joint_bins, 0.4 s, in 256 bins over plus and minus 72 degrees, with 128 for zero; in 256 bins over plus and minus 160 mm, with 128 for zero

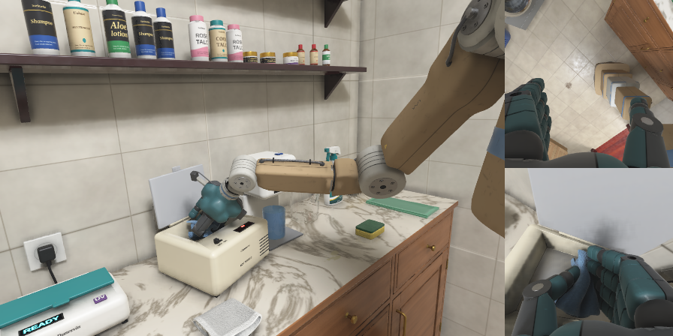R joints 15 33 78 3 -58 108, 629 -572 968, 58 -43 -69, -31 -90 30, 9, tips 0 -27 178, 43 8 183, 14 8 183, -14 8 183, -43 8 183. L joints 19 110 140 -64 87 -39, 283 335 1287, 0 1 -100, 0 -100 -1, 156, tips 0 97 180, 43 -93 183, 14 -93 183, -14 -93 183, -43 -93 183. Torso joints 688. Camera 378 278 1339, 10 -97 -23, -99 -9 -5

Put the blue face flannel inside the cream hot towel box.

128 127 125 127 131 128 0 128 128 128 128 127 128 128 127 128 128 127 128 128 127 128 128 127 128 128 129 128 255 128 128 128 128 128 128 128 128 128 128 128 128 128 128 128 128
